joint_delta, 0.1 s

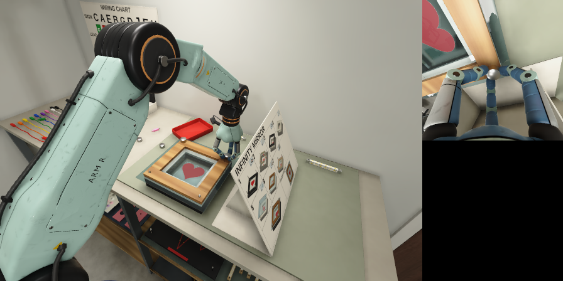R joints 40 35 83 6 56 40, 419 -365 934, -2 -1 -100, 12 -99 0, 19, tips 0 -17 145, 15 13 146, -15 5 147. Torso joints 255. Base. Camera -147 -245 1445, 79 -7 -61, -7 -100 3

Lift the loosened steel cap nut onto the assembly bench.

R500497501506500222486t500512494i483484489m522494488 B500500500
